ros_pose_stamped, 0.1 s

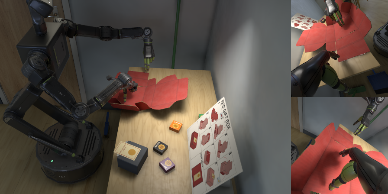R 491 -45 820, -3 -4 -100, 22 97 -4, 96, tips 15 -12 123, 24 106 124, 6 106 125, -10 40 66, -21 39 60. L 588 289 829, -2 7 -100, -15 99 7, 96, tips 15 12 123, 23 -106 124, 6 -106 125, -10 -40 66, -22 -39 60. Base. Camera 641 -1244 1888, -2 74 -67, 100 5 2
right_pose: {position: {x: 0.4906, y: -0.0452, z: 0.8198}, orientation: {x: -0.110, y: -0.994, z: 0.021, w: 0.013}}
right_gripper: {position: 0.0960}
right_thumb: {thumb_x: 0.0151, thumb_y: -0.0125, thumb_z: 0.1229}
right_index: {index_x: 0.0239, index_y: 0.1058, index_z: 0.1243}
right_middle: {middle_x: 0.0065, middle_y: 0.1064, middle_z: 0.1252}
right_ring: {ring_x: -0.0097, ring_y: 0.0402, ring_z: 0.0661}
right_little: {little_x: -0.0210, little_y: 0.0391, little_z: 0.0596}
left_pose: {position: {x: 0.5877, y: 0.2892, z: 0.8295}, orientation: {x: 0.073, y: -0.997, z: -0.037, w: 0.007}}
left_gripper: {position: 0.0960}
left_thumb: {thumb_x: 0.0147, thumb_y: 0.0120, thumb_z: 0.1227}
left_index: {index_x: 0.0233, index_y: -0.1060, index_z: 0.1241}
left_middle: {middle_x: 0.0061, middle_y: -0.1060, middle_z: 0.1252}
left_ring: {ring_x: -0.0097, ring_y: -0.0403, ring_z: 0.0663}
left_little: {little_x: -0.0215, little_y: -0.0387, little_z: 0.0602}
base: {forward: 0.0000, left: 0.0000, turn_left: 0.000}

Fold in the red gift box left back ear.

right_pose: {position: {x: 0.4902, y: -0.0444, z: 0.7981}, orientation: {x: -0.110, y: -0.994, z: 0.020, w: 0.011}}
right_thumb: {thumb_x: 0.0152, thumb_y: -0.0118, thumb_z: 0.1233}
right_index: {index_x: 0.0241, index_y: 0.1054, index_z: 0.1241}
right_middle: {middle_x: 0.0065, middle_y: 0.1059, middle_z: 0.1251}
right_ring: {ring_x: -0.0097, ring_y: 0.0395, ring_z: 0.0656}
right_little: {little_x: -0.0208, little_y: 0.0391, little_z: 0.0596}
left_pose: {position: {x: 0.5876, y: 0.2893, z: 0.8294}, orientation: {x: 0.073, y: -0.997, z: -0.037, w: 0.007}}
left_thumb: {thumb_x: 0.0148, thumb_y: 0.0121, thumb_z: 0.1227}
left_middle: {middle_x: 0.0062, middle_y: -0.1059, middle_z: 0.1251}
left_ring: {ring_x: -0.0097, ring_y: -0.0404, ring_z: 0.0662}
left_little: {little_x: -0.0214, little_y: -0.0388, little_z: 0.0608}
base: {forward: 0.0001, left: -0.0001, turn_left: 0.000}
